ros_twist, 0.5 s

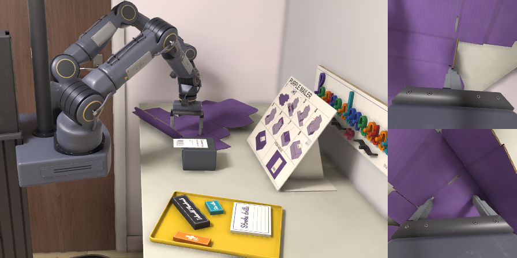R 512 64 865, 0 1 -100, -91 41 0, 100. L 617 286 913, 11 -1 -99, -27 96 -4, 0. Base. Camera -141 -1544 1518, 37 86 -35, 93 -38 4

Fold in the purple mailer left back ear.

right_twist: {linear: {x: -0.001, y: 0.000, z: 0.001}, angular: {x: 0.00, y: 0.00, z: 0.00}}
right_gripper: {position: 0.100}
left_twist: {linear: {x: -0.173, y: -0.030, z: 0.037}, angular: {x: -0.01, y: -0.49, z: 0.04}}
left_gripper: {position: 0.000}
cmd_vel: {linear: {x: 0.000, y: 0.000}, angular: {z: 0.000}}
